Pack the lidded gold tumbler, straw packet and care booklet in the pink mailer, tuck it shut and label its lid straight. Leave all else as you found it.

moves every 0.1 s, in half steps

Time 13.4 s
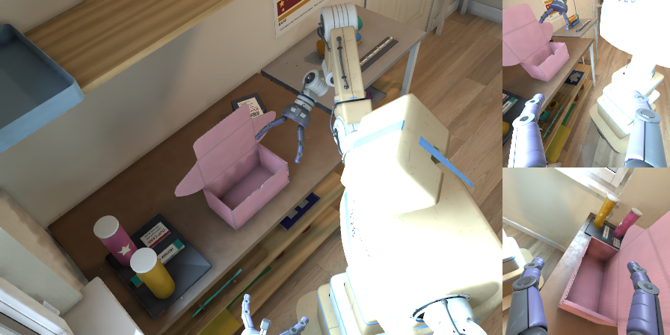C552 R490755470443550435418467546126t500426646i500574647e538666498 L484752338528549582592510463126t500575646i500426647e515716255

R503496498 L503498498t500499500i500501500
L503492498501502504500t500488500i500512500
L504484495501504512500i500512500
R502498499 L505468489502506525500t500490500i500511500
L506452484503510541500t500493500i500511500
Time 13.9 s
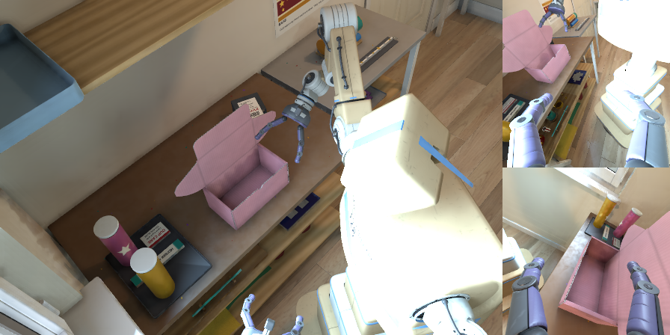C552 R490755470443550435418467546126t500426646i500574647e538666498 L484748337524552582589521460105t500561646i500440647e516715254

L509442482504514550500t500494500i500511500
L509438482504516553500t500495500i500511500
L507448486504514543500t500494500i500504500
L505464489503510529500t500493500i500504500
L503480493501506516500t500492500i500504500
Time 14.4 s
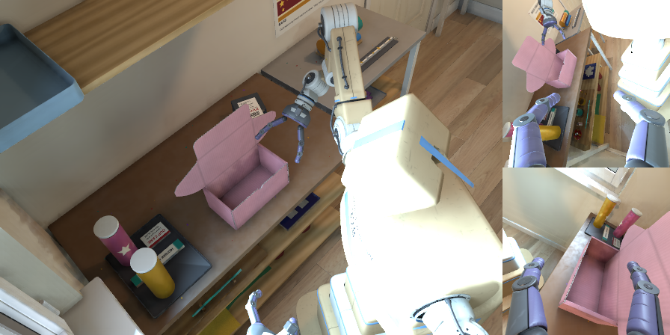C552 R490755470443550435418467546126t500426646i500574647e538666498 L485736334513557581571552452083t500551647i500451647e522708248

L502490496t500501500i500507500
L503496498t500489499i500524497
Lt500498500i500501500
Lt500498500i500494500
hold
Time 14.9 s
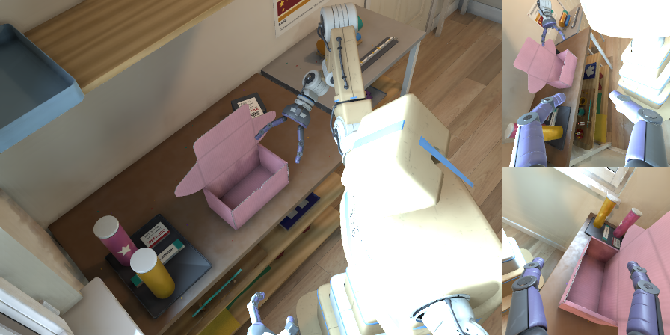C552 R490755470443550435418467546126t500426646i500574647e538666498 L485736333513557581570553452071t500546646i500458647e523708247

hold
L505496497
hold
hold
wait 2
B501499495
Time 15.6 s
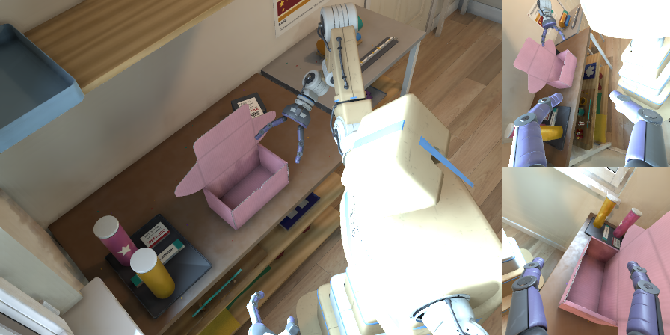C552 R490755470443550435418467546126t500426646i500574647e538666498 L485736333513557581570553452074t500546647i500455647e523708247

B502497487
B503495478
B504493469
B506491461
B507488452
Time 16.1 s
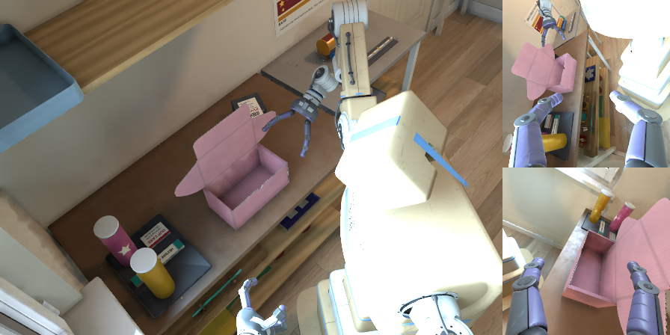C552 R497755478438550440422467553126t500426646i500574647e547666502 L480736342520557580565553446074t500546647i500455647e510708254

B508487445
B509485437
B510484431
B510482425
B511481423
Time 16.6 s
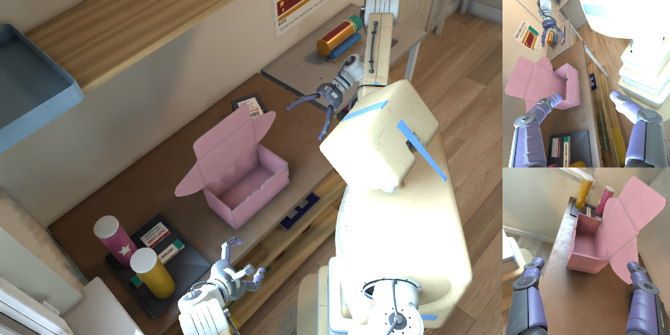C552 R517755497426550456436467570126t500426646i500574647e571666510 L469736369538557573552553432074t500546647i500455647e478708276

B511480419
B511480415
B511480414
B512479412
B512479414
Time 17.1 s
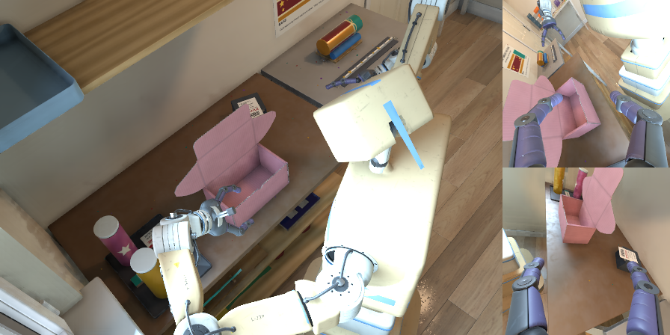C552 R549755515416550480460467585126t500426646i500574647e604666511 L465736407558557559529553420074t500546647i500455647e447708315

B512479413
B512480415
B511481419
B511481423
B510483429
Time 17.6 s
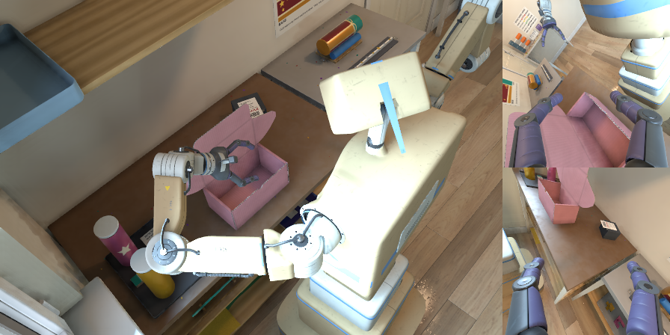C552 R584755523414550505486467593126t500426646i500574647e636666502 L473736443572557539505553415074t500546647i500455647e428708361

B509484435
B508486442
B507488449
B506490456
B505492465
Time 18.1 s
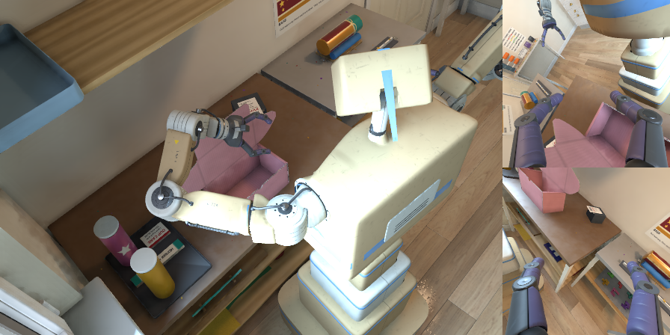C552 R608755522416550522505467594126t500426646i500574647e655666492 L484736466579557524488553416074t500546647i500455647e423708394

B504494474
B503496483
B501498492
hold
hold
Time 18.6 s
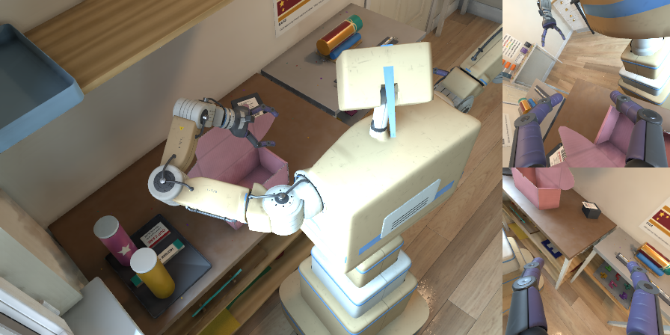C552 R615755521418550527510467594126t500426646i500574647e660666488 L487736472580557520483553417074t500546647i500455647e423708403

hold
hold
R493502497498500501500t500504500i500496500 L494504487503504505500
R485508496497498502500t500512500i500488500 L487512473507510510500
R472518494493496504500t500512500 L472524451514518522500
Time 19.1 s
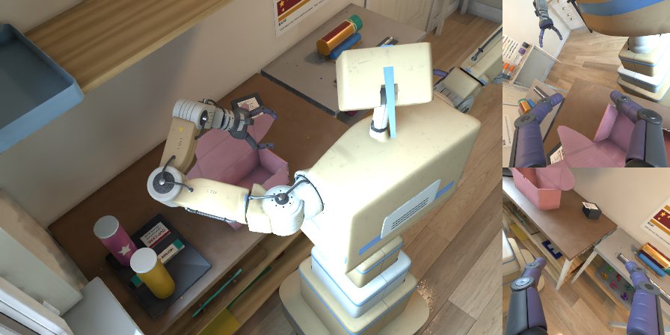C552 R613756521417550525510468594120t500431647i500568647e660667489 L486737470579559519479554418074t500546647i500455647e423707402

R458528494487494506500t500510499i500490499 L461534435520526534500e491470458
R442542493484492508500t500507500i500489500 L447536425530534545500e494456444
R432550492481488511500t500505500i500489500 L438532426536540551500e496450436
R423550493481488511500t500505500i500488500 L433520436540540553500e501450432
R417542495482488512500t500506500i500489500 L433508451542538552500e502460431
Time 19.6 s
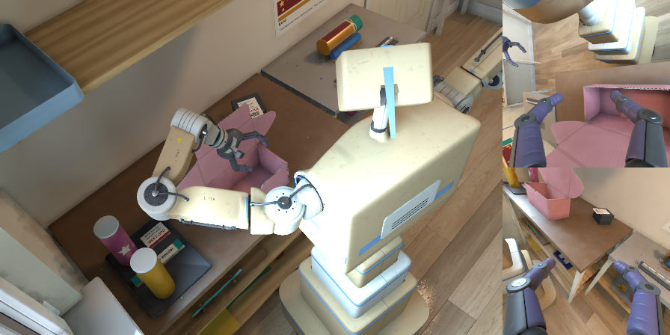C552 R600766519412546513505481598092t500444646i500552647e664680498 L474746454560578518442557443074t500546646i500455647e421698386

R411526499487488513500t500507500i500488500 L432494466543536551500e504470435
R404514504490488514500t500508500i500488500 L429488473549536552500
R406494507496488512500t500508500i500488500 L429484480548536550500
R406478510502488513500t500508500i500488500 L428482483548536550500
R410464512505490511500t500508500i500488500 L428482483549534549500
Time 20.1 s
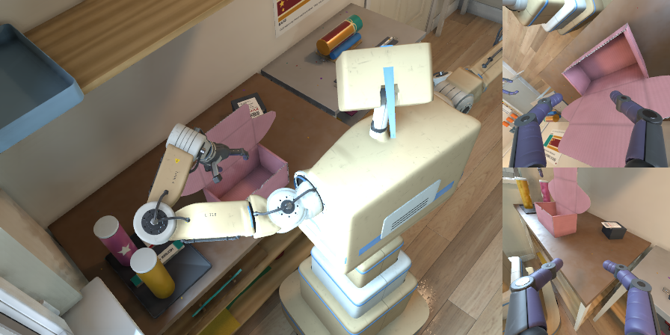C552 R574770520406534498494490599059t500457646i500532647e666698504 L453744447528587541406534492074t500546646i500455647e423696367

R412456513505490511500t500510500i500493500 L430484482549534549500
R415450509503488508500t500512500i500494500 L426488479548536550500
R415448509503486505500t500512500i500496500 L417496481543538551500
R416444508501486502500t500505500i500498500 L405516479529540550500
R421440507499484498500t500508498i500486496 L398538477511538548500
